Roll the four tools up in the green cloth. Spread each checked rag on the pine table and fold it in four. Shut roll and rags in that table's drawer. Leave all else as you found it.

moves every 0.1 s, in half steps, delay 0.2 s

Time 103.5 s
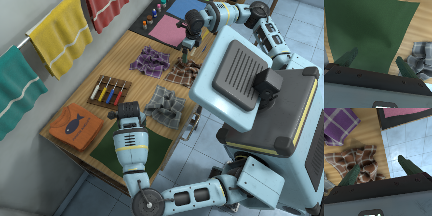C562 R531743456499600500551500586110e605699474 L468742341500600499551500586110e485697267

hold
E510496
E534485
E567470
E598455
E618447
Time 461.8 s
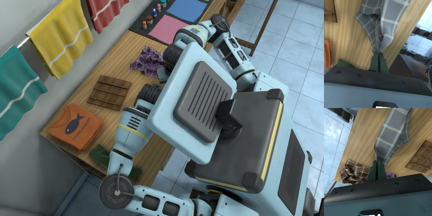C562 R500719389489599506405491472003e551690443 L480723348492600505592509462003e462684274

R460464489504502505500 L449456488504506509500
R460462489504502505500 L447454489504506509500
R457460491503502507500 L443452490504506509500
R447456493504504509500 L439448492504504509500e507480482
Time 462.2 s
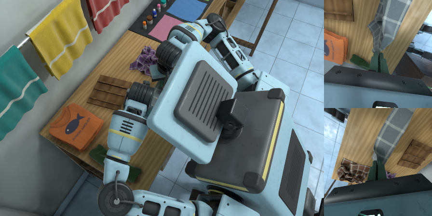C562 R493712387486599509405489473003e545684438 L470714346486599508590516459003e463681269

R437450495504504509500 L431446493504504509500e509478490
R430448496504504509500 L424444492504504509500e508482494
R429446497504502509500 L421446494504504509500e508484499
R429448499504502509500 L424448497504504509500e508486503
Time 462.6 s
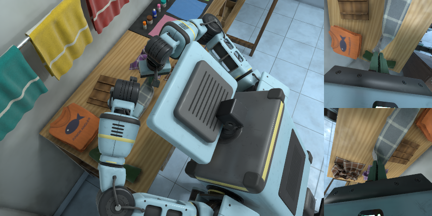C562 R480702386480597512405484475003e539679429 L456702344481597511587522456003e464677266

R434450499504504509500 L433454497504502509500e509484505
R441458500504504509500 L442462497504502509500
R454468501505504511500 L453472499505504511500
R470480502504504509500 L470482500504504509500
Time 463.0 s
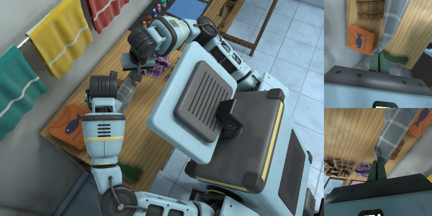C562 R464689386475596515405479477003e532673418 L439690343475596515584530455003e466673268

R486490502502502505500 L487490499
L497496499501500502500
hold
hold
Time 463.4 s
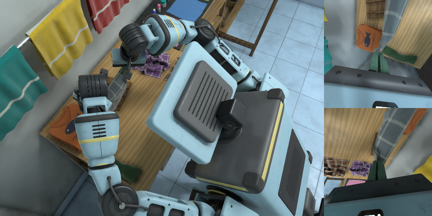C562 R460687386471594518406475478003e531671415 L435688342471594517582534454003e466673267

hold
hold
hold
hold
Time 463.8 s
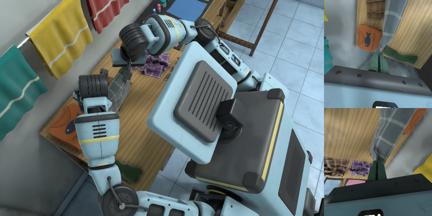C562 R460687386471594518406475478003e531671415 L435688342471594517582534454003e466673267

hold
hold
hold
hold
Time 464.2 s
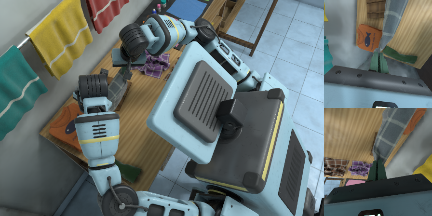C562 R460687386471594518406475478003e531671415 L435688342471594517582534454003e466673267

hold
hold
hold
hold
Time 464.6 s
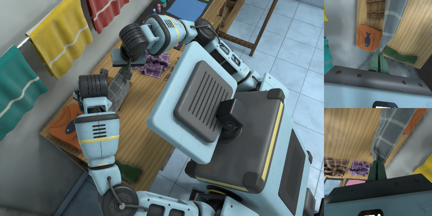C562 R460687386471594518406475478003e531671415 L435688342471594517582534454003e466673267

hold
hold
hold
hold
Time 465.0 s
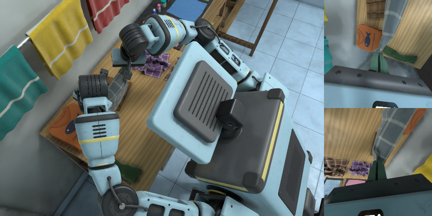C562 R460687386471594518406475478003e531671415 L435688342471594517582534454003e466673267

hold
hold
hold
hold
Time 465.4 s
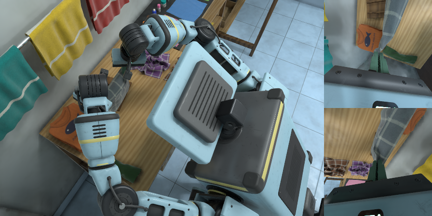C562 R460687386471594518406475478003e531671415 L435688342471594517582534454003e466673267

R485516505498502501500 L482516504
R471532509499504503500 L468532506
R473540508498504501500e493516503 L470542507
R486538504498504501500e497512508 L483538501
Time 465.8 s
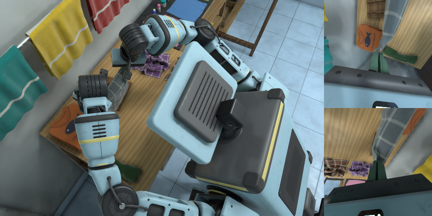C562 R457690387470594518406474479003e530674416 L431691343471594517582534454003e465675268

R504532498 L502532495501500502500
R514532492 L515530489
R522532486 L524532485
R531534482 L529536483
